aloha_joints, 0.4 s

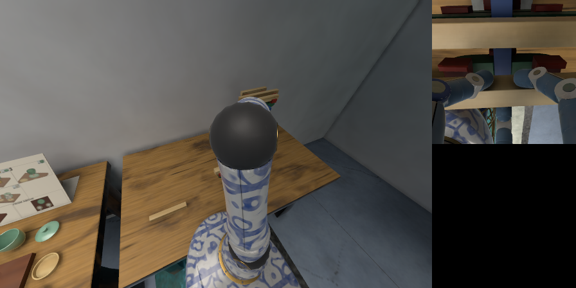R joints -38 11 -77 125 11 54 76, 327 -184 246, -4 -1 -100, -52 -85 3, 29, tips 0 -21 147, 19 9 146, -22 13 148. Torso joints 575. Base. Head -24 45. Camera 14 117 802, 65 -29 -70, -41 -91 0
[-0.671, 0.199, -1.346, 2.187, 0.193, 0.944, 1.331, 0.21, 0.000, -0.021, 0.147, 0.019, 0.009, 0.146, -0.022, 0.013, 0.148, 0.575, 0.000, 0.000, 0.000, -0.422, 0.782]

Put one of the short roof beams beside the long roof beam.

[-0.687, 0.224, -1.347, 2.214, 0.198, 0.897, 1.349, 0.10, 0.000, -0.019, 0.146, 0.015, 0.010, 0.145, -0.015, 0.008, 0.145, 0.575, 0.000, 0.000, 0.000, -0.422, 0.782]
